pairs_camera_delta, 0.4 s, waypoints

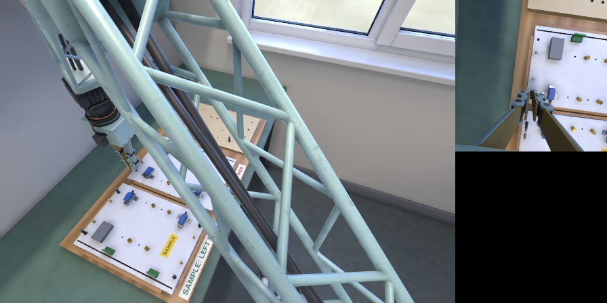R -360 48 828, 0 63 77, 92 30 -24, 6. Camera 750, 0 -63 -78

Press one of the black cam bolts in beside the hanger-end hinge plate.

position x=+1 y=+7 z=+9 rotation rx=+0.1 ry=+0.0 rz=+0.0 grip=-5
